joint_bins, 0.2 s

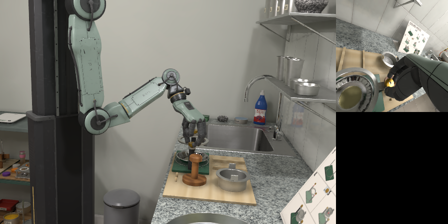R joints -78 -1 122 -36 -106 60, 267 368 1053, -2 1 -100, 100 7 -2, 27, tips 20 32 149, 31 79 150, 8 78 150, -14 51 67. Torso joints 833. Base. Camera 1224 -584 1466, -74 63 -22, 64 77 5

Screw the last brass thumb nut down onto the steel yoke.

142 115 141 156 160 75 69 128 126 128 128 130 128 128 131 128 128 128 128 128 128 128 128
